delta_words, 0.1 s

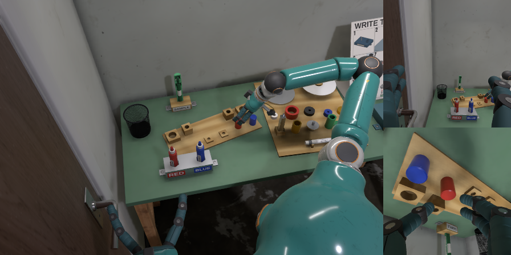R 134 991 880, -43 88 18, -46 -4 -89, 40, tips 0 -29 146, 12 28 147, -12 28 147. L -129 640 320, -18 -11 98, 98 3 19, 126, tips 0 75 145, 12 -74 147, -12 -74 147. Base. Camera 1068, -5 77 64, 100 6 0

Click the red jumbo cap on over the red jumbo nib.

R left 2 down 6 tipaway 0t500500500i500500500m500500500 L right 0 B500500500
